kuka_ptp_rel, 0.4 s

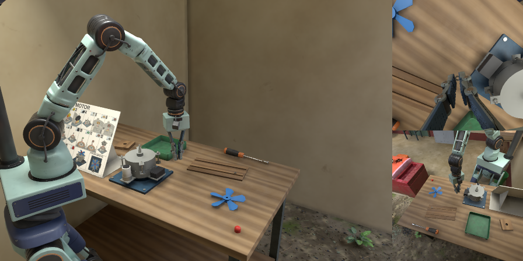R joints 21 32 23 108 -18 43 -61, 504 -18 126, 1 0 -100, -96 28 -1, 9. Torso joints 393. Base. Camera -111 -1040 742, 52 76 -39, 82 -57 0

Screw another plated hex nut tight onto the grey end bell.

PTP_REL {A1 7.96, A2 -8.00, A3 10.61, A4 12.66, A5 -2.52, A6 -2.63, A7 -27.74}
GRIP(7.2)
